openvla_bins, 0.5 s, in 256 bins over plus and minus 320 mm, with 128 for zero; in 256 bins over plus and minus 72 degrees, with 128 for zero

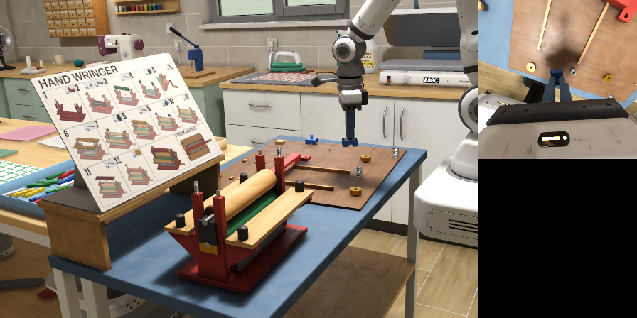R 299 -71 1399, 7 95 31, 8 -31 95, 8. Base. Camera 528, -6 -95 -30

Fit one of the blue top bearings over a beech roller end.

93 122 87 130 150 135 1 128 128 128
